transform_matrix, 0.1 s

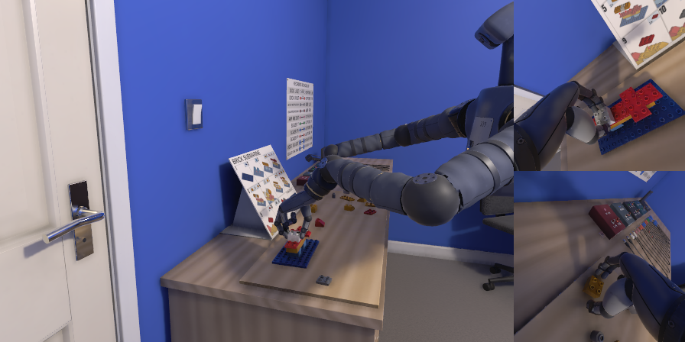R 539 -644 31, 0 -1 -100, 19 -98 1, 51, tips 15 14 124, 24 80 125, 6 80 125, -10 40 66, -22 39 60. L 602 104 79, 1 0 -100, -99 14 -1, 25, tips 15 -24 124, 24 -64 125, 5 -65 125, -10 -43 55, -22 -41 51. Base. Camera 497 1068 440, 21 -96 -18, -98 -21 -1
right matrix: 0.982 0.186 -0.002 0.539 0.186 -0.982 -0.006 -0.644 -0.003 0.005 -1.000 0.031; gripper: 0.051; thumb: 0.015 0.014 0.124; index: 0.024 0.080 0.125; middle: 0.006 0.080 0.125; ring: -0.010 0.040 0.066; little: -0.022 0.039 0.060
left matrix: -0.138 -0.990 0.010 0.602 -0.990 0.138 -0.002 0.104 0.001 -0.010 -1.000 0.079; gripper: 0.025; thumb: 0.015 -0.024 0.124; index: 0.024 -0.064 0.125; middle: 0.005 -0.065 0.125; ring: -0.010 -0.043 0.055; little: -0.022 -0.041 0.051
base: 0.000 0.000 0.000

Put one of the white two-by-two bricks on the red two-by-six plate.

right matrix: 0.982 0.187 -0.004 0.540 0.187 -0.982 -0.005 -0.644 -0.005 0.004 -1.000 0.029; gripper: 0.050; thumb: 0.015 0.016 0.124; index: 0.024 0.078 0.125; middle: 0.006 0.078 0.125; little: -0.021 0.039 0.060
left matrix: -0.140 -0.990 0.001 0.601 -0.990 0.140 0.001 0.104 -0.001 -0.001 -1.000 0.069; gripper: 0.011; thumb: 0.019 -0.058 0.111; index: 0.021 -0.047 0.119; middle: 0.006 -0.049 0.118; ring: -0.010 -0.044 0.055
